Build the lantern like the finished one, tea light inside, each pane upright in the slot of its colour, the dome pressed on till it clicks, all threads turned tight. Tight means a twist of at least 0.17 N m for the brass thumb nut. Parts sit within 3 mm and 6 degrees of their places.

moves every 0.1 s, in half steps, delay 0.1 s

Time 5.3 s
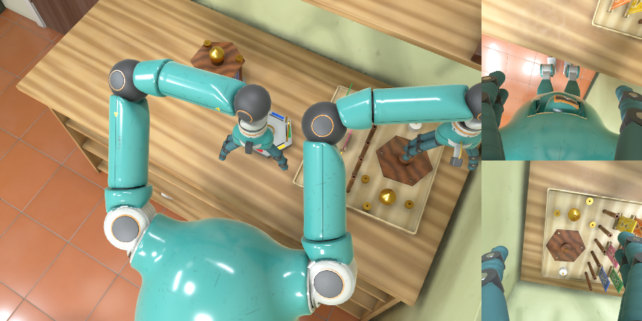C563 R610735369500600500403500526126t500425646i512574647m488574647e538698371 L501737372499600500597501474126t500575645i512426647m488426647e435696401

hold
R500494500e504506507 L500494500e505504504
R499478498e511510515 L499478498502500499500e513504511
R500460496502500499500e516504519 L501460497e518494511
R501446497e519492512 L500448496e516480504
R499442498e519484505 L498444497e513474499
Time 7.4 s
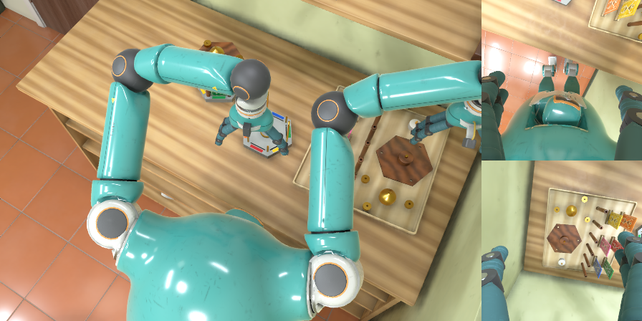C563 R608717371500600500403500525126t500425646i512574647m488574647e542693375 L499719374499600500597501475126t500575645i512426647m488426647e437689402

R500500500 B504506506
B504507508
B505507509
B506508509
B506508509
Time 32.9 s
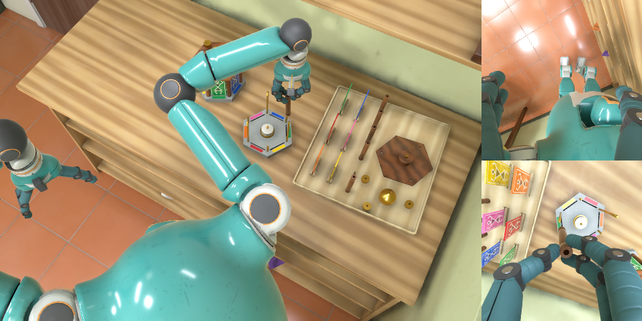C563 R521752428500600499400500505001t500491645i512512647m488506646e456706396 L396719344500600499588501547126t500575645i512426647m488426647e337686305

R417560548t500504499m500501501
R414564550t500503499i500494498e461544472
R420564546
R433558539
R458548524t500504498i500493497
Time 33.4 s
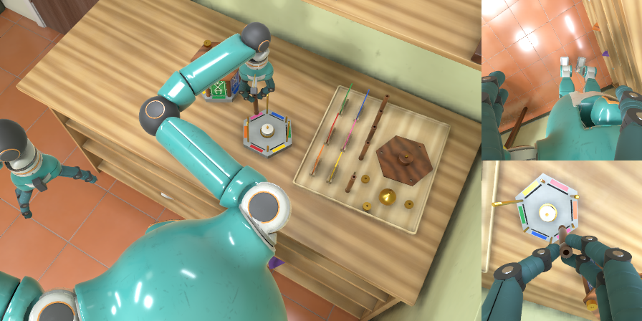C563 R500768440500600499400500505001t500491645i512512647m488506647e446719389 L396719344500600499588501547126t500575645i512426647m488426647e337686305

R481534511
R495518503t500503499i500494498
hold
hold
hold
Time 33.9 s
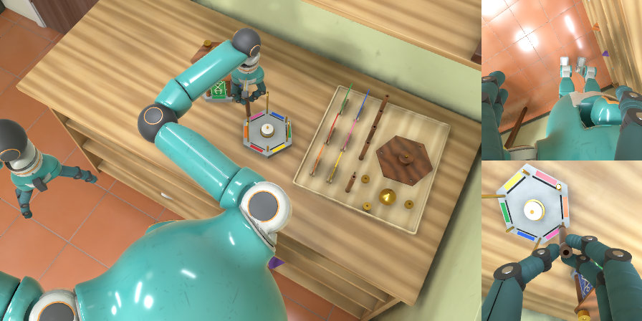C563 R499772441500600500400500505002t500490645i512512647m488506647e446722388 L396719344500600499588501547126t500575645i512426647m488426647e337686305

hold
R498500501
R497504502
hold
R500506500498500501500
R500508500
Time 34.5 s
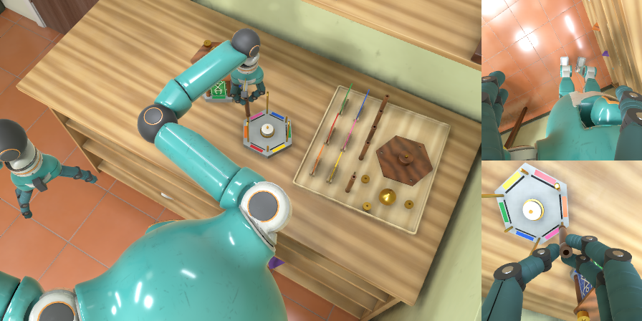C563 R498773441500600499400500505002t500490645i512512647m488506647e446722389 L396719344500600499588501547126t500575645i512426647m488426647e337686305

R500510500
R500510500
R500512500
R502512499501500502500
R502508499499500503500
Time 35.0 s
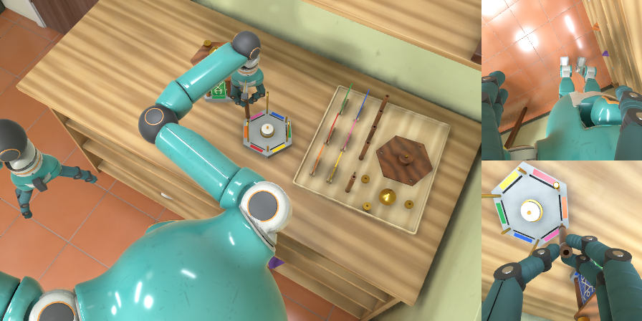C563 R498775441499600499400499505002t500490645i512512647m488506647e446723389 L396719344500600499588501547126t500575645i512426647m488426647e337686305

hold
hold
hold
R501508502
R504518502499500503500
R504528502499500505500
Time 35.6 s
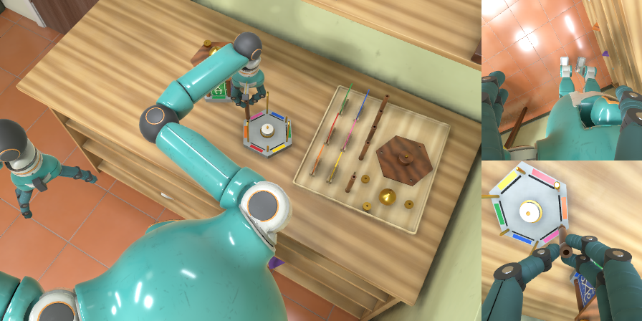C563 R498777441498600499400498505002t500490645i512512647m488506647e446724390 L396719344500600499588501547126t500575645i512426647m488426647e337686305

R504532502499500505500
R503526501498500504500
R503514501
hold
R500502500
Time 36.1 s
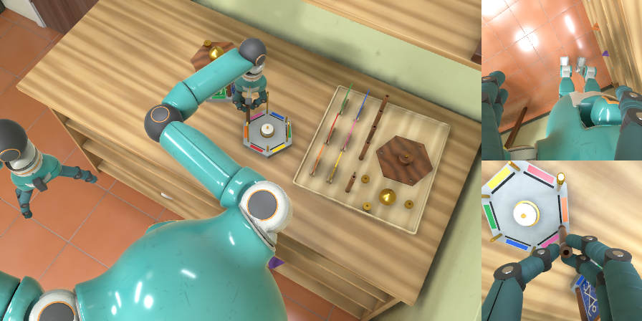C563 R499783442495600497400495505001t500491645i512512647m488506647e448727392 L396719344500600499588501547126t500575645i512426647m488426647e337686305

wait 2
Ri500495498
Rt500501500i500498500
Rt500499500i500501500m500501500
Rt500498500i500502500m500503500
Rt500496500i500503500m500504500
Rt500495500i500504500m500506501
Rt500492500i500508499m500512500
Rt500494500i500505499m500510500
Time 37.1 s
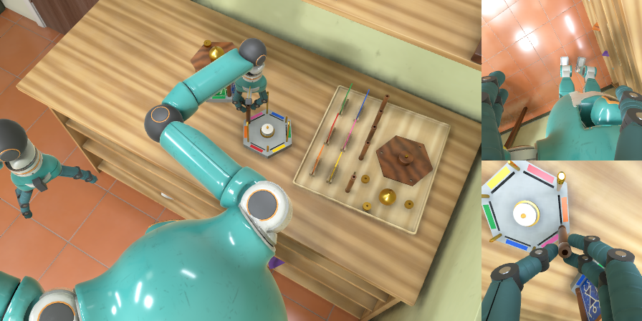C563 R499783442495600497400495505010t500486646i512517647m488511647e448727391 L396719344500600499588501547126t500575645i512426647m488426647e337686305

Ri500501499m500506500
hold
R500496500i500498500
R500478500
R502456499
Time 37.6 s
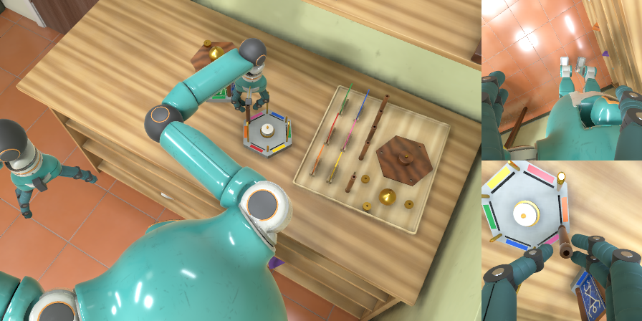C563 R499781442495600497400495505020t500481646i512519646m488518647e448726391 L396719344500600499588501547126t500575645i512426647m488426647e337686305

R507448496
R518454494
R544468484501498497500e518474515
R573482471
R596486463502498499500
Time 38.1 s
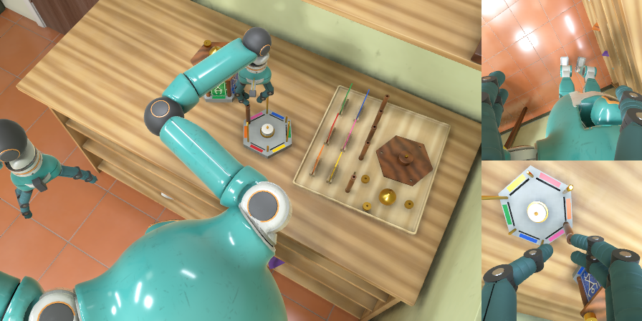C563 R509771438496600498400496504020t500481646i512518647m488518647e451719394 L396719344500600499588501547126t500575645i512426647m488426647e337686305

R609486460501496497500
R612484458501496497500
R609488457
R608500458501498497500
R608510458501496497500
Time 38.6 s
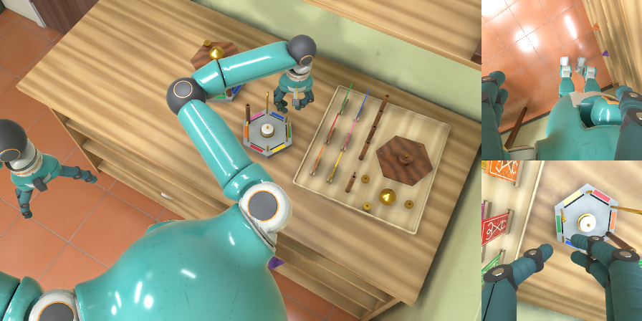C563 R535768428497600499400497502020t500481646i512518647m488518647e468716407 L396719344500600499588501547126t500575645i512426647m488426647e337686305

R609516457501496497500
R613516455501496497500e595498535
R614516457501496497500e600496530
R613516455501498497500
R603518459501498497500
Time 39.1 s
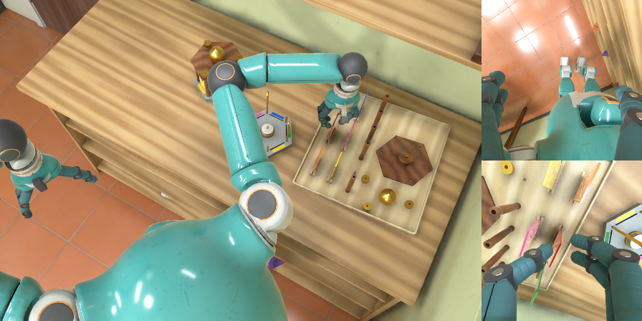C563 R569773415498600499400498498020t500481646i512518647m488518647e495716416 L396719344500600499588501547126t500575645i512426647m488426647e337686305

R593520465501498497500
R572524472501498497500
R547522482501498497500
R523514491
hold
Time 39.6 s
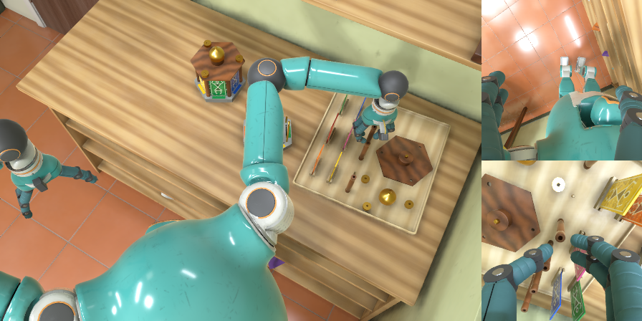C563 R586778409500600500400500496020t500481646i512518647m488518647e511718417 L396719344500600499588501547126t500575645i512426647m488426647e337686305

hold
hold
R500508500
R500518500
R502528499
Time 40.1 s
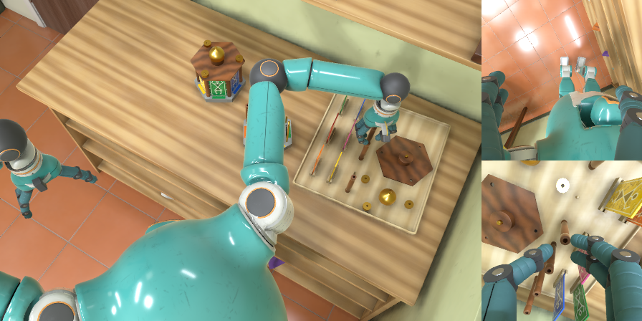C563 R586780409500600500400500496020t500481646i512518647m488518647e511719417 L396719344500600499588501547126t500575645i512426647m488426647e337686305

R501534497
R499530498
R498522501
hold
R500504500
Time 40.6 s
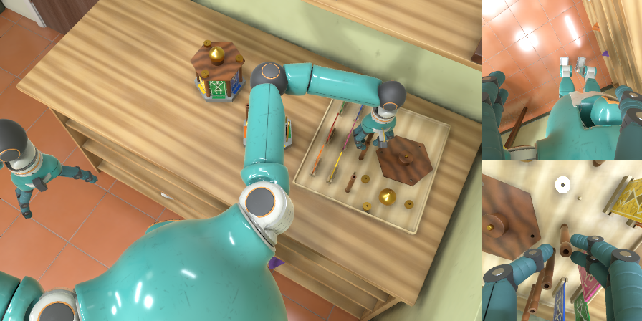C563 R586787409500600500400500496020t500481646i512518647m488518647e511722417 L396719344500600499588501547126t500575645i512426647m488426647e337686305

hold
hold
Rt500505500i500496500m500495500
Ri500495500
Rt500505500i500495500m500495500
Rt500505500i500495500m500494500
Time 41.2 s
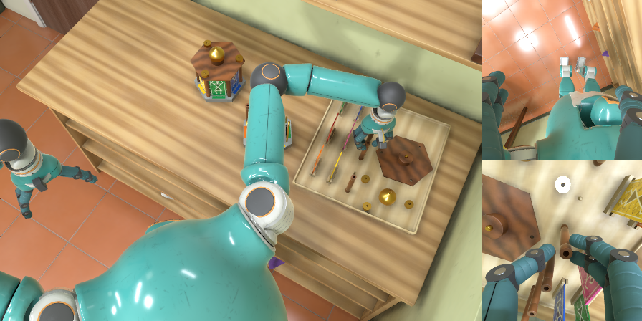C563 R586787409500600500400500496012t500485646i512514647m488514647e511722417 L396719344500600499588501547126t500575645i512426647m488426647e337686305

Rt500505500i500495500m500495500
Rt500505500i500495500m500494500
Rt500501500i500499500m500497500
Rt500504498i500498498m500497498
R502496499t500506497i500496498m500496498
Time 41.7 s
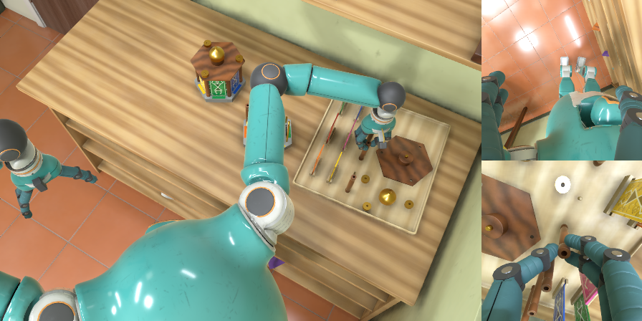C563 R586787409500600500400500496005t500488646i512511647m488510648e511722417 L396719344500600499588501547126t500575645i512426647m488426647e337686305

R500474500m500496498
R498448501t500506497i500495498m500495498
R486426504t500506498i500495499
R467414507
R444410512
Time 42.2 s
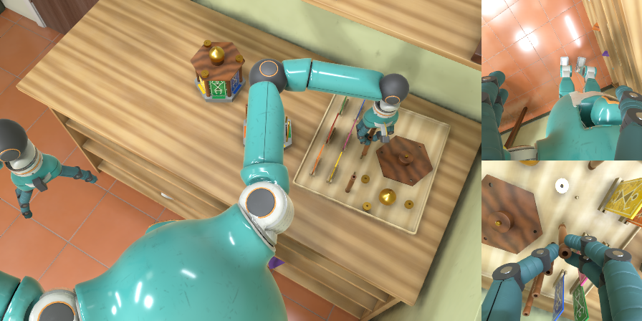C563 R584774409500600500400500496004t500490645i512511647m488510647e508715417 L396719344500600499588501547126t500575645i512426647m488426647e337686305

R423412515
R403428517
R391448519
R383466522e389484468
R380474521e385474453
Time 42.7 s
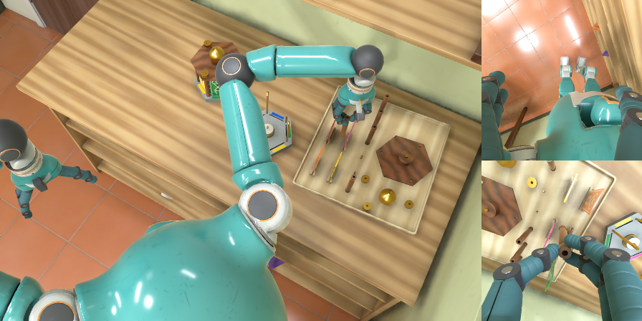C563 R559755413501600500400501496003t500490646i512511647m488510647e482708411 L396719344500600499588501547126t500575645i512426647m488426647e337686305

R380478521e391484448
R379480522e394482437
R379482522e404482431
R379482522e412494428
R379488522e422496425
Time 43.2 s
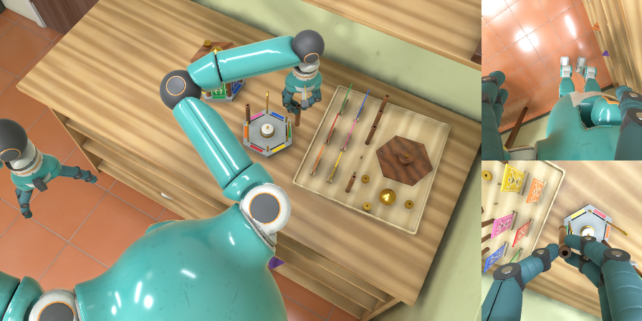C563 R523749419501600500400501496003t500490646i512511647m488510647e454705393 L396719344500600499588501547126t500575645i512426647m488426647e337686305

R381490523e432492424
R399498517e448504438
R422504513
R457514509
R481518504
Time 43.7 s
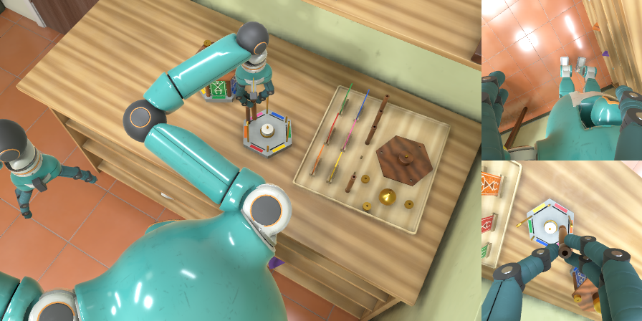C563 R500748423501600500400501496003t500490646i512511647m488510647e441707379 L396719344500600499588501547126t500575645i512426647m488426647e337686305

R496514500
hold
hold
hold
R498500501
R495502499
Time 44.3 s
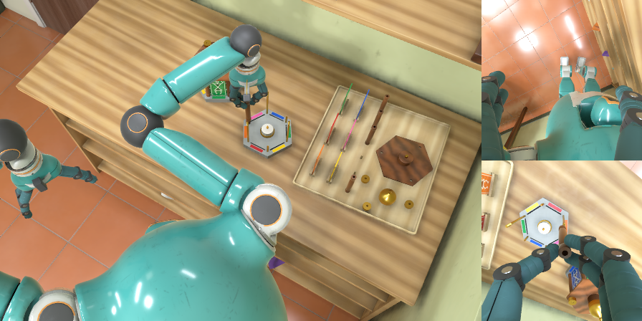C563 R499750423500600500400500496003t500490646i512511647m488510647e440708378 L396719344500600499588501547126t500575645i512426647m488426647e337686305

R494504497
R496506498
R500508500
R501508502
R500510500
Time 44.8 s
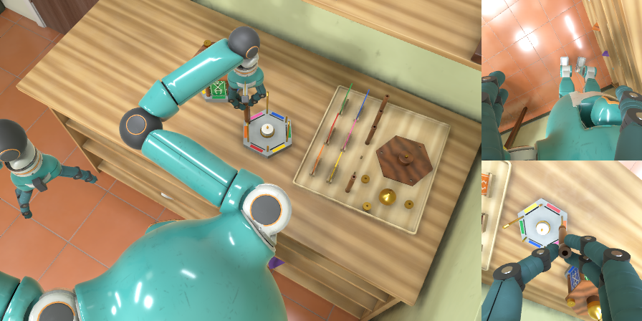C563 R498752423500600500400500496003t500490646i512511647m488510647e440709378 L396719344500600499588501547126t500575645i512426647m488426647e337686305

R500510500i500494498m500496499
R501510502
R505510504498500501500
R506510503496500505500
R507508505496500505500
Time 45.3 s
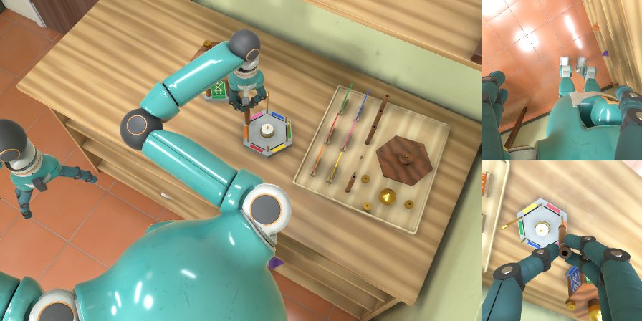C563 R498755423499600498400499496003t500489646i512511647m488510647e441710380 L396719344500600499588501547126t500575645i512426647m488426647e337686305

R505508504498500504500
R504508502
R503510501
R501510502
R500510500
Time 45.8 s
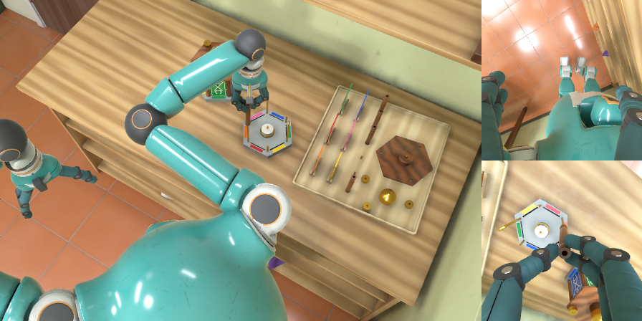C563 R499757424497600497400497496003t500489646i512511647m488510647e442711381 L396719344500600499588501547126t500575645i512426647m488426647e337686305

R500510500
R500510500
hold
hold
hold
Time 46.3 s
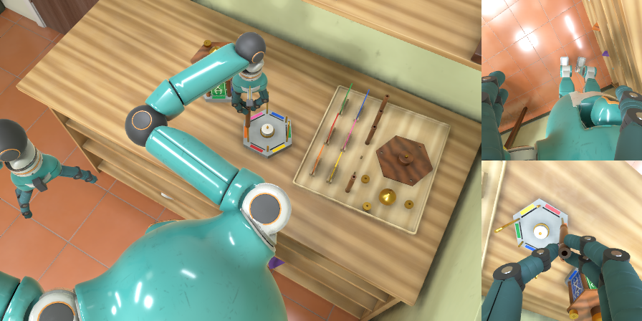C563 R499759424497600497400497496003t500489646i512511647m488510647e441712381 L396719344500600499588501547126t500575645i512426647m488426647e337686305

R497516499
R495536496
R495558496
R497572499
R500580500e498542501
